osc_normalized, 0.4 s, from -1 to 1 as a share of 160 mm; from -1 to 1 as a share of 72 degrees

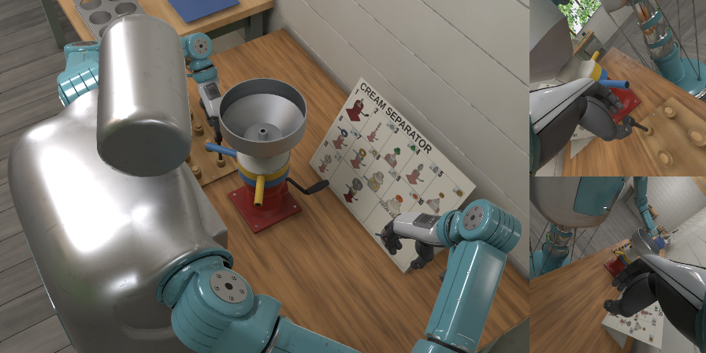R 421 -239 380, 0 -1 -100, -24 97 -1, 30, tips 15 24 124, 21 69 125, 5 70 125. L 344 405 152, 0 -2 -100, 2 100 -2, 34, tips 15 -22 124, 21 -71 125, 5 -71 125. Base. Camera -66 -584 1333, 30 53 -80, 86 -50 -1

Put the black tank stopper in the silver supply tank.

[0.000, 0.000, 0.000, 0.000, 0.000, 0.000, 0.37, 0.000, 0.000, 0.000, 0.000, 0.000, 0.000, 0.000, 0.000, 0.000, 0.000, -0.010, -0.163, 0.000, 0.000, -0.004, 0.29, 0.000, 0.000, 0.000, 0.000, 0.000, 0.000, 0.000, 0.000, 0.000, 0.000, 0.000, 0.000]
